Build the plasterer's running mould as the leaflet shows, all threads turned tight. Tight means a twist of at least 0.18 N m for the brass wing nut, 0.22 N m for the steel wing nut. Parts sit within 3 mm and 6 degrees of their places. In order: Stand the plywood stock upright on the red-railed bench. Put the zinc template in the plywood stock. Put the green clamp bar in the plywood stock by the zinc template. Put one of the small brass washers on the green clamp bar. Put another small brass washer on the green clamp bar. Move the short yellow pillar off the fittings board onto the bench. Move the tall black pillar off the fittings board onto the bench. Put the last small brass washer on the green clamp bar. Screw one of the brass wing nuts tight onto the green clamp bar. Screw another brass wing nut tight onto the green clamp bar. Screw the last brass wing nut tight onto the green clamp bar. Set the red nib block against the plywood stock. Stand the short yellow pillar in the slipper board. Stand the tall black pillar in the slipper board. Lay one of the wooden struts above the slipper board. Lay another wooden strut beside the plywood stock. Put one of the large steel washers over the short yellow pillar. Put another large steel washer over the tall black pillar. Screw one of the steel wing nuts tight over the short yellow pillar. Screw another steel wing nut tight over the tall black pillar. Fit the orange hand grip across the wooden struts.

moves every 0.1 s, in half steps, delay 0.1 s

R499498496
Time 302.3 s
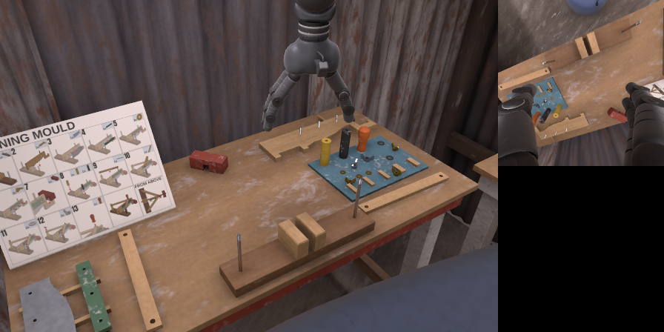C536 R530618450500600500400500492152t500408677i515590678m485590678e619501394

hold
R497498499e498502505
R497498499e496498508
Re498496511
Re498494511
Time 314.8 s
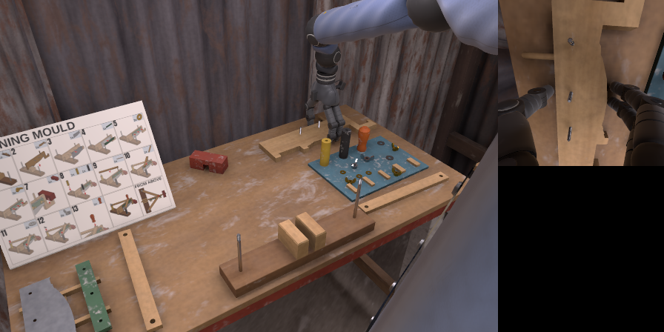C536 R558691556501600499549499413097t500440677i515560678m485559678e590560459

Rm500495500
Rt500502500i500495500m500495500
Rt500502500i500495500m500495500
Rt500498500m500495500
Ri500495500
Ri500495500m500495500
Ri500495500m500499500
Rt500499500i500494500
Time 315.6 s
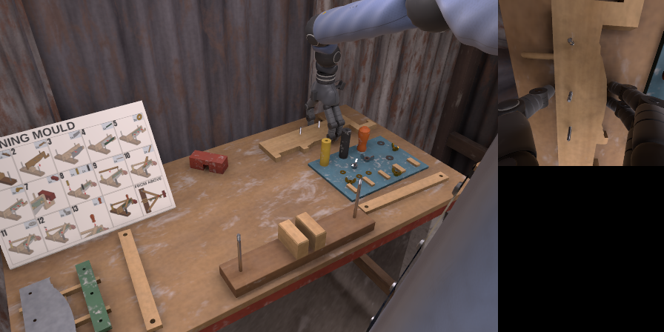C536 R558691556501600499549499413092t500440677i515553677m485556678e590560459

hold
Ri500494501
Ri500494501
hold
Ri500495500m500499500
R499500496
Ri500495500
hold
Rt500505500i500497500m500496500
Rt500516499i500488500m500488500
Rt500526497i500480498m500480499
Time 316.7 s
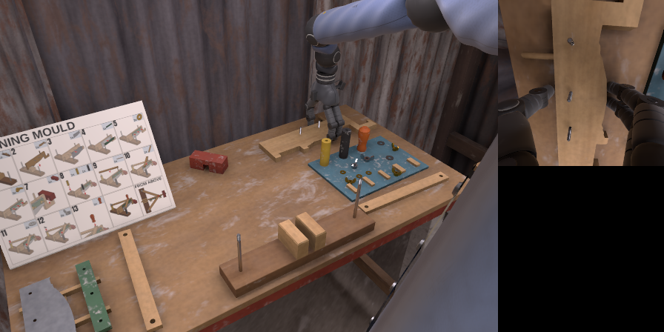C536 R558691556501600499549499413089t500442677i515552678m485555678e590560459

Rt500526496i500478497m500478498
Rt500528496i500476497m500474497
R499498496503500501500i500476497
Rm500474497
Ri500476497
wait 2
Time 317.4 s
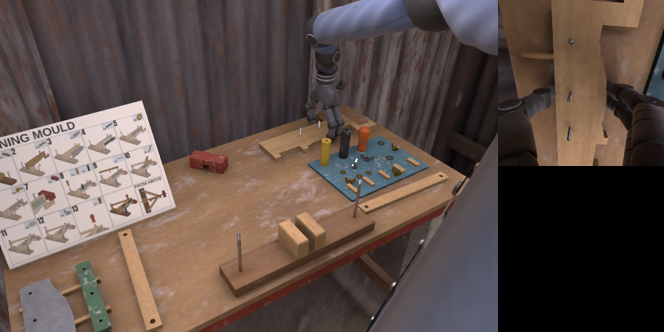C536 R558691556501600499549499413082t500447676i515550678m485553678e590560459

R499480496
R499456496
R500430494508494506500
R500412487513486508500
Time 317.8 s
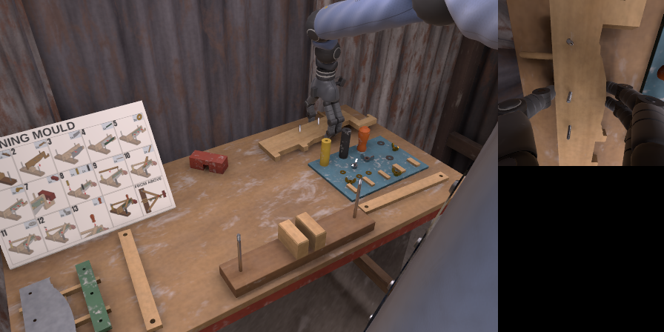C536 R558682556499600503552503414082t500446677i515549678m485552678e598553460

R500404475517480511500
R490408465518476515500
R486418458519474519500e622452479
R478426448520470521500e617462472
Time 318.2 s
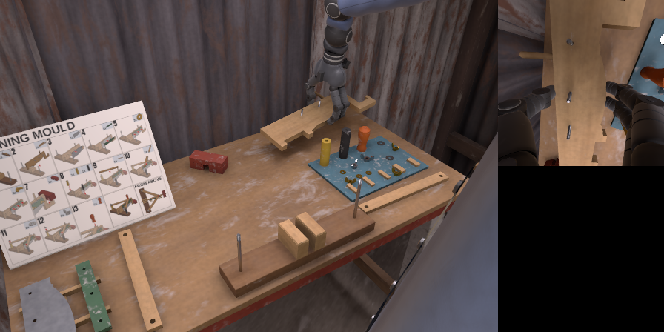C536 R556666551489598515563519425082t500446677i515549678m485552678e627537457

R474436437520468523500
R472446431519468525500
R472458431518468528500
R470466432516468528500
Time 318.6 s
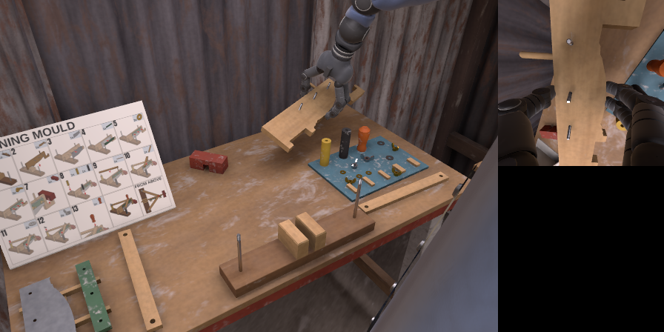C536 R549655538469591526574540446082t500446677i515549678m485552678e652534448

R470474430514468529500
R470478432513468531500
R473484433511468532500
R473488433510468530500e551524470
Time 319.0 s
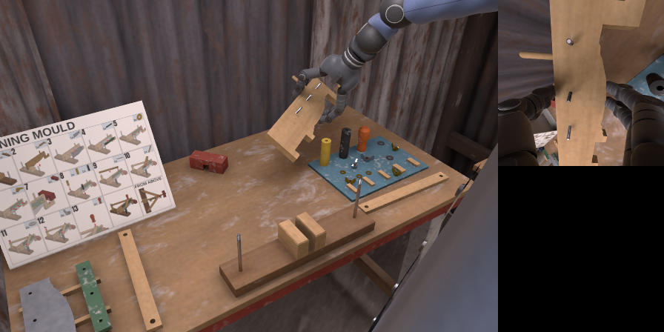C536 R541650522442578524573562472082t500446677i515549678m485553678e669539439

R471488436509466531500e538522476
R471490434507466533500e531526481
R473496433505466534500e523530486
R473496435503468533500e510526492
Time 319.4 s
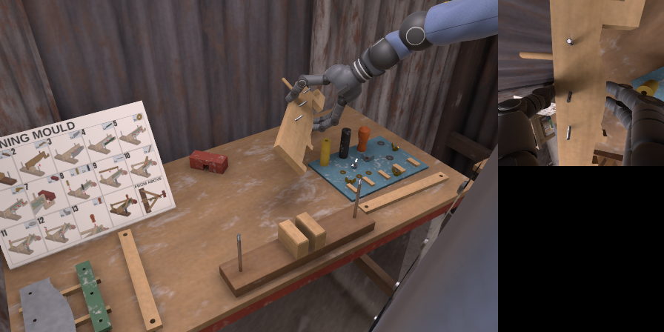C536 R534649508422561512561579493082t500446677i515549678m485553678e677543434

R471498434501468534500e498528501
R469498435501468534500
R468504433498466532500
R466504431497466533500
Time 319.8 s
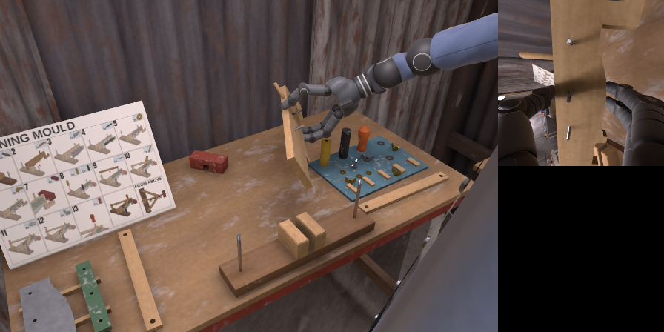C536 R528648495411544495544590504082t500446677i515549678m485553678e676549435

R464506428495466534500
R464508426492468532500
R460508421491468530500
R458510415489468529500
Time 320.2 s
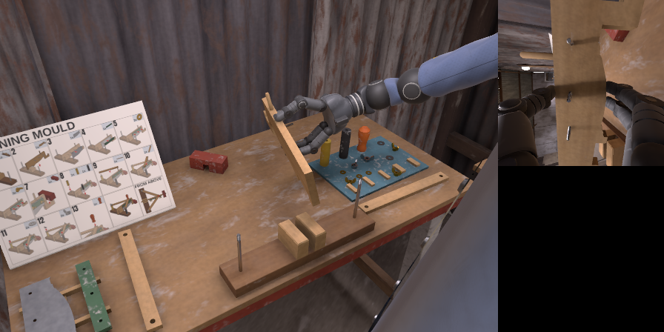C536 R519650479407522471521598508082t500446677i515549678m485553678e668558439

R455516414488470527500
R456524416488472525500
R466526433489480518500e443570513
R477530453493490511500
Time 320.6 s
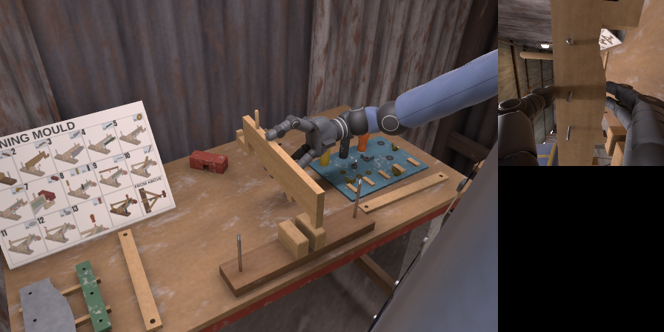C536 R510654462412503452502600502082t500446677i515549678m485553678e656572443

R486522473
hold
R499498496
hold
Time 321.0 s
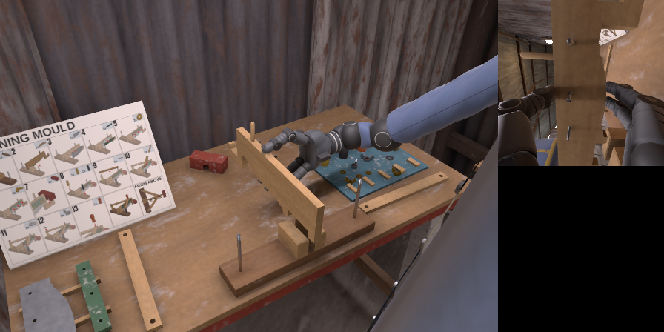C536 R509658459413501451500600501082t500446677i515549678m485553678e653576443

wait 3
R499496498
hold
hold
R499494498
R501494502497502499500
R502496506495502498500
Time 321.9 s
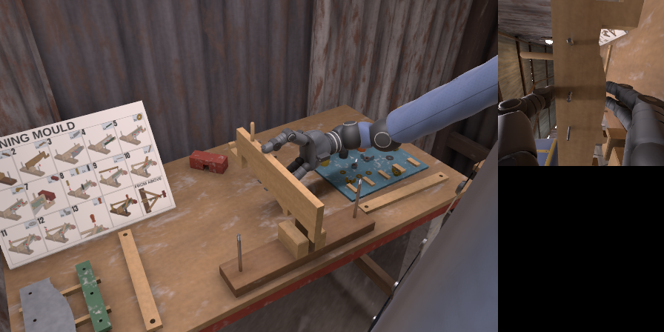C536 R509658460413501451500600501082t500446677i515549678m485553678e653576443

R501506504
R497512499
R497520497
R499524496
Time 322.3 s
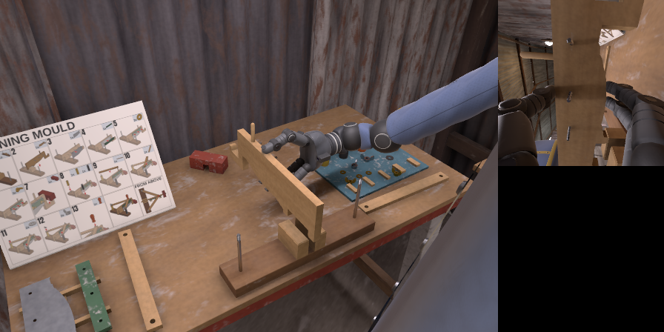C536 R509661461413501452501600499082t500446677i515549678m485553678e652578443

R501526496
R501522496
R501524496
R499524496
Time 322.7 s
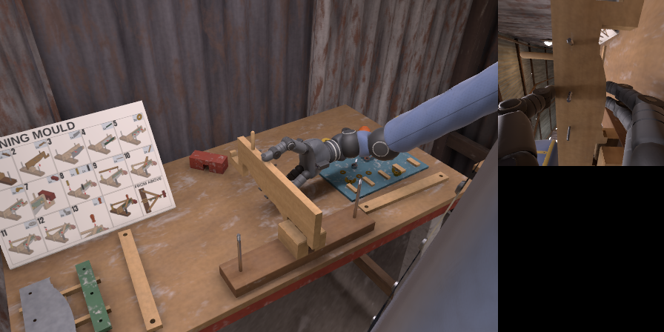C536 R509667461412501452501600499082t500446677i515549678m485553678e650583443

R499512496
hold
hold
R501500497
